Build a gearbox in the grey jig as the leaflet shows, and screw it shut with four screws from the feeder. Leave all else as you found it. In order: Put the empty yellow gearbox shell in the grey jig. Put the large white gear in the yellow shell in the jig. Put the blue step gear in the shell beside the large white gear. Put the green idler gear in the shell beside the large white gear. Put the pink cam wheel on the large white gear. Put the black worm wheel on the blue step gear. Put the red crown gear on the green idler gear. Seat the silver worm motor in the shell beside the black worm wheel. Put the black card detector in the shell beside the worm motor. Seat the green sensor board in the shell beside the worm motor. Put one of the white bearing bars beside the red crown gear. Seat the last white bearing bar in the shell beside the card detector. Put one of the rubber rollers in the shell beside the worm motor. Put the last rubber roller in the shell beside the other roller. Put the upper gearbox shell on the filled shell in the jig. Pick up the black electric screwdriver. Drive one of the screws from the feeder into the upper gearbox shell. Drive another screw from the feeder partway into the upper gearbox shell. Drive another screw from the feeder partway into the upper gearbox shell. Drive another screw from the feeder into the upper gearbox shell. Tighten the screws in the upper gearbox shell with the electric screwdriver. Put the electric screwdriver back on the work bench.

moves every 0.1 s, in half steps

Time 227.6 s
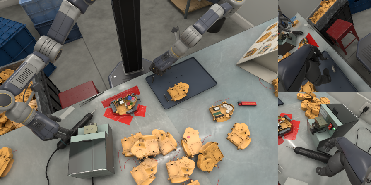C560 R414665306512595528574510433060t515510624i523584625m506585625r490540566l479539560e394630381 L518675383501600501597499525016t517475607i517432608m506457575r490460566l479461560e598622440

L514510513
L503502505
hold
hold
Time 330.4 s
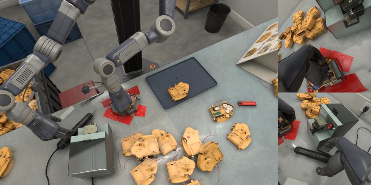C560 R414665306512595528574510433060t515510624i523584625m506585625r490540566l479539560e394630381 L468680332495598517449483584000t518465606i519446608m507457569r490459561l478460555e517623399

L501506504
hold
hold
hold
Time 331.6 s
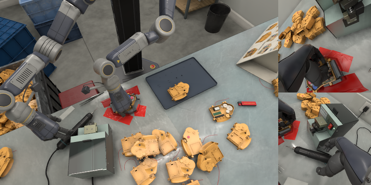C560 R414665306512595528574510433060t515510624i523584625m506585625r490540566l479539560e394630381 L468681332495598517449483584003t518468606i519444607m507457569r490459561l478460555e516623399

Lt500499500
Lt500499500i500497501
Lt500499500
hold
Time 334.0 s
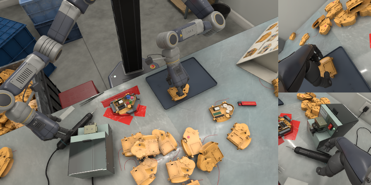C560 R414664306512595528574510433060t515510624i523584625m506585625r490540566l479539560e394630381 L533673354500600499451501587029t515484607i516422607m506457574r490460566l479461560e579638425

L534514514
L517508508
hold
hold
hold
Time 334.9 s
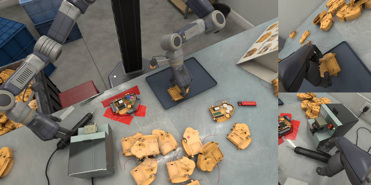C560 R414665306512595528574510433060t515510624i523584625m506585625r490540566l479539560e394630381 L536678356501600499451502587029t515484607i516422607m506457574r490460566l479461560e582641431

L500518502
L500514502
hold
hold
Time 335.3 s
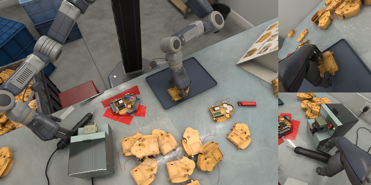C560 R414665306512595528574510433060t515510624i523584625m506585625r490540566l479539560e394630381 L536681356501600499451502587029t515484607i516422607m506457574r490460566l479461560e581643432

Lt501495499i500504500
Lt501494499i500505500
hold
Lt500498500
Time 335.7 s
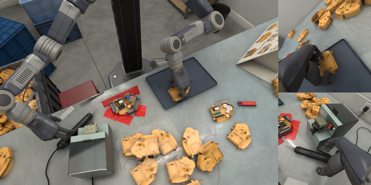C560 R414665306512595528574510433060t515510624i523584625m506585625r490540566l479539560e394630381 L536681356501600499451502587024t516480607i516425607m506457574r490460566l479461560e581643432

Lt500499500m500500499
Lt500497499i501505499m500500497r500500498l500500498
Lt500495498i501507498r500500497l501500497
Li501506498m501500497
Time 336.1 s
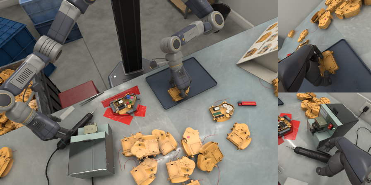C560 R414665306512595528574510433060t515510624i523584625m506585625r490540566l479539560e394630381 L536681356501600499451502587025t516481607i516426608m506457572r490460564l479461558e581642432

Lt501493498i501507498m501500497r500500497l501499497
Lm500500497r500500497
Lm500500497l500500498
Lm500500497r500500497l500500498
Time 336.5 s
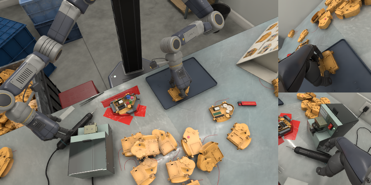C560 R414665306512595528574510433060t515510624i523584625m506585625r490540566l479539560e394630381 L536681356501600499451502587025t517481607i516426608m506457569r490460561l479460555e581642432

L500494502
L500484502t500493498m500500497r500499497l500499498
L496470501
L487460499e500480475
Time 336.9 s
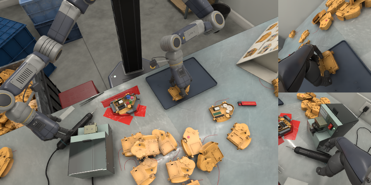C560 R414665306512595528574510433060t515510624i523584625m506585625r490540566l479539560e394630381 L536678356501600499451502587025t517481607i516426608m507457565r490459558l478460553e581641431

L463460493m500499498r500499498l500499498e483478457
L436468485e461482442
L416482478e442484432
L403494477500498500500m500499499r499498499e429488431
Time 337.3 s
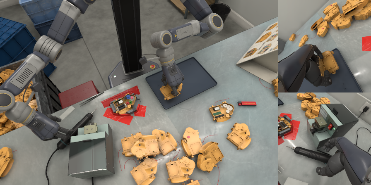C560 R414665306512595528574510433060t515510624i523584625m506585625r490540566l479539560e394630381 L523671352501600499451502587025t517481607i516426608m506456563r490459556l478459551e574637419

L399498476e420486436
L401498476e418484444
L401496476498498500500e413482452
L401498478e409480457
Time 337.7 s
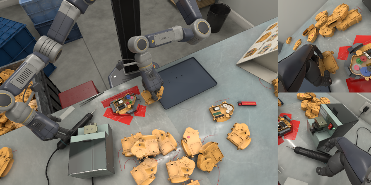C560 R414665306512595528574510433060t515510624i523584625m506585625r490540566l479539560e394630381 L500671346501600499450501586025t517481607i516426608m506455563r490457556l478458551e555634406

L401498476e406478464
L401498476e404476471
L408500478498498500500e406476480
L419504481e415478489
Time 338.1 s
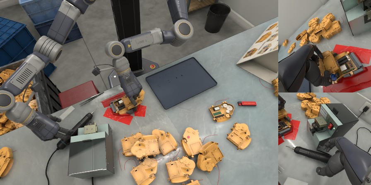C560 R414665306512595528574510433060t515510624i523584625m506585625r490540566l479539560e394630381 L478671340501600499449502586025t517481607i516426608m506455563r490457556l478459551e534628399

L444510490
L470514495
L491510498
L500502502
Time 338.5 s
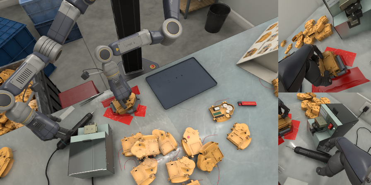C560 R414665306512595528574510433060t515510624i523584625m506585625r490540566l479539560e394630381 L469674338501600499449502586025t517481607i516426608m506455563r490457556l478459551e525627399

hold
hold
L501500504502502500500
L499500504
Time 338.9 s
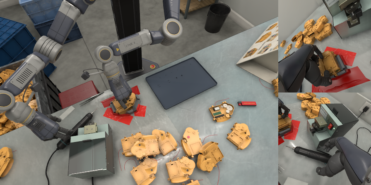C560 R414665306512595528574510433060t515510624i523584625m506585625r490540566l479539560e394630381 L469674339502600499449501586025t517481607i516426608m506455563r490457556l478459551e525627399

L499500504502504500500
L499500504502504500500
L501500504
hold
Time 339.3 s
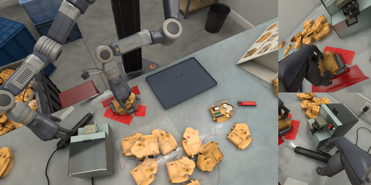C560 R414665306512595528574510433060t515510624i523584625m506585625r490540566l479539560e394630381 L469675339502600500451500587025t517481607i516426608m506455563r490457556l478459551e525627399

L502504501
L502508501
L501506504
hold
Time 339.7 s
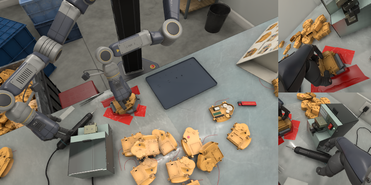C560 R414665306512595528574510433060t515510624i523584625m506585625r490540566l479539560e394630381 L469676339502600500451501587025t517481607i516426608m506455563r490457556l478459551e525628400

Lt499494499
hold
hold
L500498502500502500500
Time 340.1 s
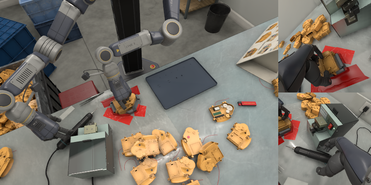C560 R414665306512595528574510433060t515510624i523584625m506585625r490540566l479539560e394630381 L469676339502600500451501587025t516481607i516426608m506455563r490457556l478459551e525628400

L500498502500504500500
L502498501500506500500
hold
L501498504500502500500
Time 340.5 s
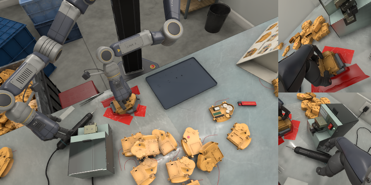C560 R414665306512595528574510433060t515510624i523584625m506585625r490540566l479539560e394630381 L469676339502600501454500589026t516481607i516426608m506455563r490457556l478459551e526628400

hold
hold
hold
L500502502
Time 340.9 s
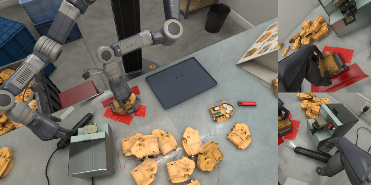C560 R414665306512595528574510433060t515510624i523584625m506585625r490540566l479539560e394630381 L469676339502600501454500589026t516481607i516426608m506455563r490457556l478459551e526628400

L500508502
L500510502
L500516502
L500520502
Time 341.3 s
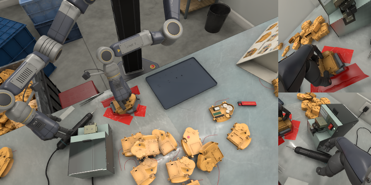C560 R414664306512595528574510433060t515510624i523584625m506585625r490540566l479539560e394630381 L469677339502600500454501589026t515481606i516426607m506455563r490457556l478459551e526628400

L502524501
L503526503
hold
hold
L500500500500500500500t501495499i500505499
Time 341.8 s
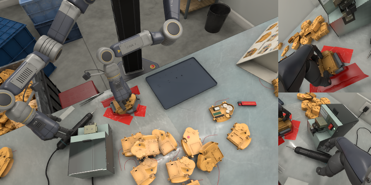C560 R414664306512595528574510433060t515510624i523584625m506585625r490540566l479539560e394630381 L469678339502600500454501589026t515481606i516426607m506455563r490457556l478459551e525629400

Lt500498500i500502500
Lt500501500i500499500
Lt499502500i500498500
Lt499503501i499497500
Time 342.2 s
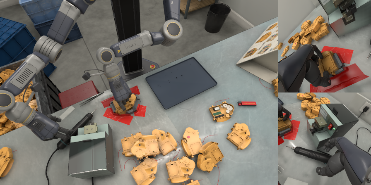C560 R414665306512595528574510433060t515510624i523584625m506585625r490540566l479539560e394630381 L469677339502600500454501589027t514482606i516425607m506455563r490457556l478459551e526629400

Lt500502501i500498500
Lt501502501
L503502503t501502500
Lt503500500i500504501m500502512r500503510l501502509
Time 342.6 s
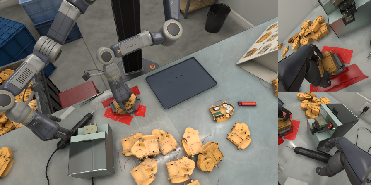C560 R414665306512595528574510433060t515510624i523584625m506585625r490540566l479539560e394630381 L469677339502600500454501589029t514483607i516423607m506455563r490457556l478459551e525629400

L503504505
L503502505502500500500t502500500i500504501
L501488506t501499500i500501500
L501470504t500496499i500502499m500499499l500500499
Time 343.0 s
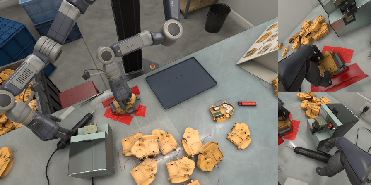C560 R414665306512595528574510433060t515510624i523584625m506585625r490540566l479539560e394630381 L469676339502600501454500589026t516482607i516426608m506457574r490460566l479461560e526629400

L500462502t500495499i500503499m500500497r500500497l500500497
L503468503t501495499i501504499
L501484504t501501501i500500501m500500499r500500499l501500500
L500494502t501498501i500504501m500500502r500500503l500500502
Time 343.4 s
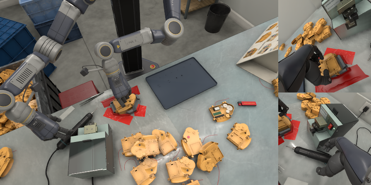C560 R414665306512595528574510433060t515510624i523584625m506585625r490540566l479539560e394630381 L469671339502600501454500589021t517478606i517429607m506457572r490460563l479461558e526626399

Li500504501
Lt500496500
Lt501496500i501505500
Lt501496500i501505500
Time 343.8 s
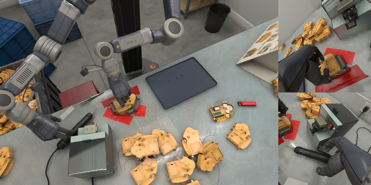C560 R414665306512595528574510433060t515510624i523584625m506585625r490540566l479539560e394630381 L469670339502600501454500589014t517474607i518435608m506457574r490460566l478461559e526626399

Lt500497500i500505500
Lt500497500i500505500
Lt500497500i500505500
Lt500497500i501505500
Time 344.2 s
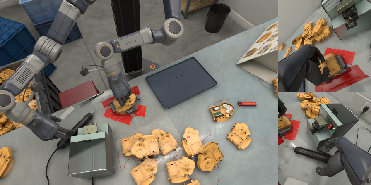C560 R414665306512595528574510433060t515510624i523584625m506585625r490540566l479539560e394630381 L469670339502600501454500589007t517470607i518441608m506457574r490460566l478461559e526626399

Lt500496500i501505500
Lt500496500i501505500
Lt500496500i500505500
Lt500496500i500505500
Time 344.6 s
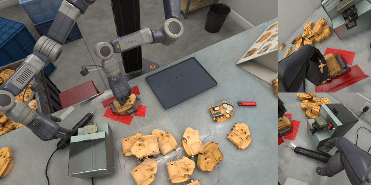C560 R414665306512595528574510433060t515510624i523584625m506585625r490540566l479539560e394630381 L469670339502600501454500589000t517466607i519446608m507457574r490460566l478461559e526626399

Lt500496500
Li500502500
Lt500502504i499496505
Lt500513513i496478516
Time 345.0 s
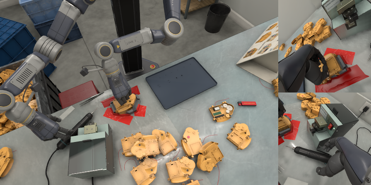C560 R414665306512595528574510433060t515510624i523584625m506585625r490540566l479539560e394630381 L469671339502600501454500589000t517464609i518446612m507457574r490460566l478461559e526626399

Lt501531518i495458517
Lt499541512i496456509
Lt499533504i500471500
Lt498518499i501487498
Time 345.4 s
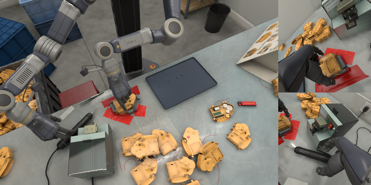C560 R414665306512595528574510433060t515510624i523584625m506585625r490540566l479539560e394630381 L469671339502600501454500589062t517505624i514400625m506457574r490460566l478461559e526626399

Lt498508499i501493499
Lt499505499
hold
hold
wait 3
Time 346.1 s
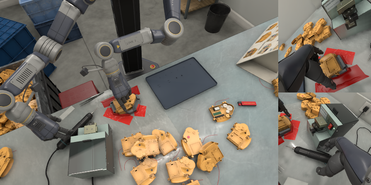C560 R414665306512595528574510433060t515510624i523584625m506585625r490540566l479539560e394630381 L469671339502600501454500589070t516512623i515397624m506457574r490460566l478461559e526626399

R503500503496498501500t500502500i500498501m500499500
R506504500491496504500t500508499i500496500m500496499r500500498l500500499
R508510500483492506500t500503500i500498500m500499500r500500499l501500500
R510514499477490508500t500508500i500495500m500495500r500500498l500500498
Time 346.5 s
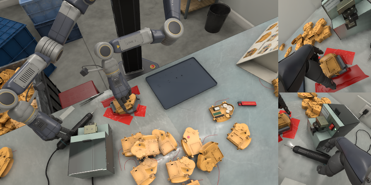C560 R415666305509597522576508435052t515514624i523581625m506582625r490540565l479539559e394633383 L469671339502600501454500589070t516512623i515397624m506457574r490460566l478461559e526626399

R512516499475490508500t500497500i500501500m500500501r500500501l500500501
R512518499473488509500
R510524499477490508500
R510528498485494506500
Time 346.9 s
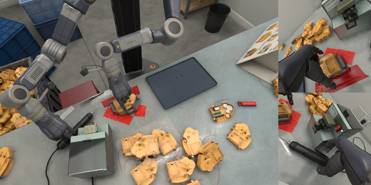C560 R417671304501600504581501441055t515512624i523582625m506582626r490540566l478539560e394640388 L469670339502600501454500589070t516512623i515397624m506457574r490460566l478461559e526626399

R508530498492498502500
R506526500496498501500
R505524503i501501500
R507520502
